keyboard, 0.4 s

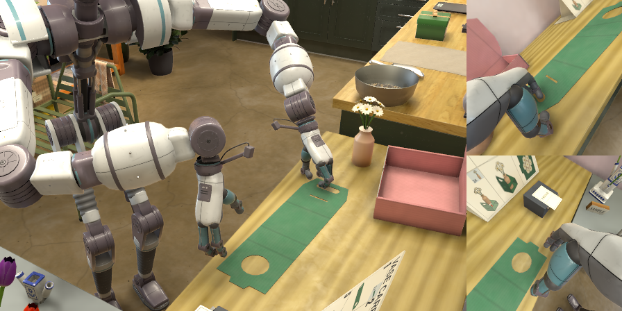R -25 798 940, 33 89 30, -40 42 -81, 101, tips 22 -2 153, 30 119 154, 6 119 155. L 251 919 1308, 2 100 -4, -55 4 84, 21, tips 24 -29 132, 25 -87 135, 8 -54 93. Base. Camera 918, -1 53 85, 100 2 0

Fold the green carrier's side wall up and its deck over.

R> x1 L> x7 thumb 0 -2 0 index 0 5 1
